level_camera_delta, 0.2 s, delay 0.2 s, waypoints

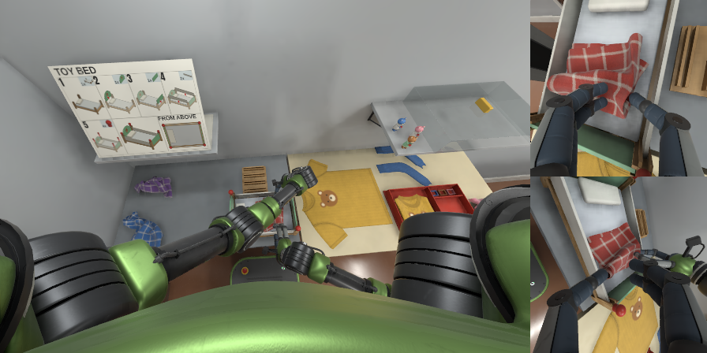R 48 807 169, -19 65 73, 13 -73 68, 30, tips 0 -24 146, 12 23 146, -12 23 147. L 56 879 341, -40 85 -35, -20 29 94, 29, tips 0 24 145, 12 -23 146, -12 -23 147. Base. Camera 975, 0 88 47, 100 0 0

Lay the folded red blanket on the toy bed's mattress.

R500500499500500500501t500499500i500500500m500500500 L470470485511503472499t500500500i500500500m500499500 B500500500
